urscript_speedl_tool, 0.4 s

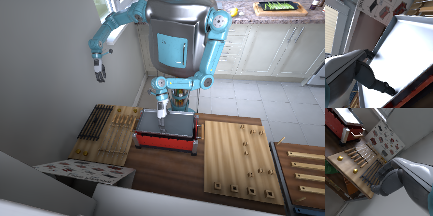R -459 684 872, 0 100 0, -8 0 -100, 26, tips 15 26 124, 22 68 126, 4 67 126. L -26 742 532, 35 94 -1, 19 -6 98, 96, tips 21 7 123, 22 -129 107, 5 -128 109. Base. Camera 921, -6 76 64, 100 8 0

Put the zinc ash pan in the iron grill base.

speedl(in_tool([0.000, 0.000, 0.000, 0.00, 0.00, 0.00]), a=5) # right
rq_move(185) # right
set_thumb([0.000, 0.000, 0.000]) # right
set_index([0.000, 0.000, 0.000]) # right
set_middle([0.000, 0.000, 0.000]) # right
speedl(in_tool([0.004, 0.000, 0.012, -0.01, 0.00, -0.06]), a=5) # left
rq_move(0) # left
set_thumb([0.000, 0.000, 0.000]) # left
set_index([0.000, 0.000, 0.000]) # left
set_middle([-0.002, 0.000, -0.001]) # left
set_base([0.000, 0.000, 0.000])
